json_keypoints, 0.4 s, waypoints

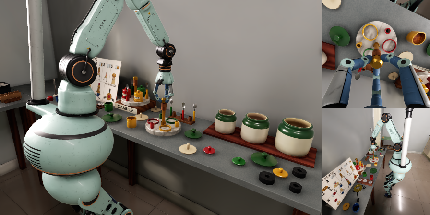R 385 -131 930, 0 0 -100, 19 98 0, 23, tips 0 -19 146, 18 9 147, -17 10 146. Base. Camera -556 -777 1322, 76 54 -36, 58 -81 2
{"arm": {"points": [384.7, -130.8, 1049.5, 380.7, -151.9, 929.5, 388.8, -109.5, 929.6], "thumb": [0.0, -18.6, 146.1], "index": [18.0, 9.4, 146.5], "middle": [-16.9, 10.4, 146.4]}, "base": [0.0, 0.0, 0.000]}

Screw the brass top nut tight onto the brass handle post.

{"arm": {"points": [385.2, -130.8, 1050.2, 372.2, -136.7, 930.2, 398.4, -124.8, 930.2], "thumb": [0.0, -4.5, 139.1], "index": [-2.1, -0.7, 135.1], "middle": [2.0, -1.1, 135.2]}, "base": [0.0, 0.6, 0.000]}
